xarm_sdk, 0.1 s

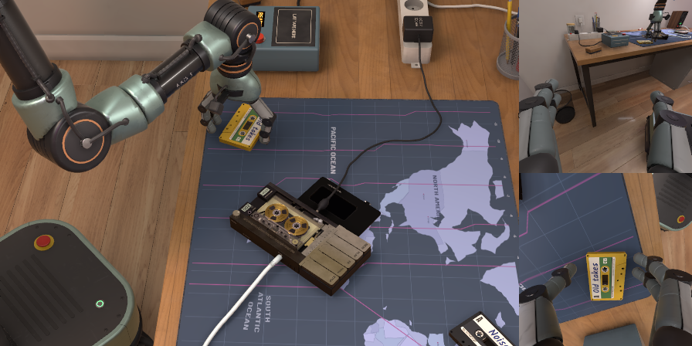R 412 -335 35, -1 2 -100, -43 90 2, 82, tips 0 -51 145, 12 48 147, -12 47 147. L 503 355 78, 33 -90 -28, -94 -33 -4, 126, tips 0 75 145, 12 -74 147, -12 -74 147. Camera -249 -1206 1137, 42 52 -75, 75 -66 -4
right.set_servo_cartesian([411.5, -335.5, 34.9, 178.9, 0.0, -154.6])
right.set_gripper_position(550)
right.move_thumb(0.0, -51.2, 145.2)
right.move_index(11.5, 47.6, 146.7)
right.move_middle(-11.5, 47.4, 146.6)
left.set_servo_cartesian([503.1, 355.1, 77.9, -171.0, -73.8, -79.4])
left.set_gripper_position(850)
left.move_thumb(0.0, 75.1, 145.4)
left.move_index(11.5, -74.1, 146.5)
left.move_middle(-11.5, -74.1, 146.5)

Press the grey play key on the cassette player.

right.set_servo_cartesian([411.4, -335.5, 55.5, 178.8, 0.0, -154.6])
right.set_gripper_position(538)
right.move_thumb(0.0, -49.7, 145.2)
right.move_index(11.5, 48.5, 146.6)
right.move_middle(-11.5, 47.8, 146.6)
left.set_servo_cartesian([502.9, 355.2, 77.9, -170.8, -73.8, -79.6])
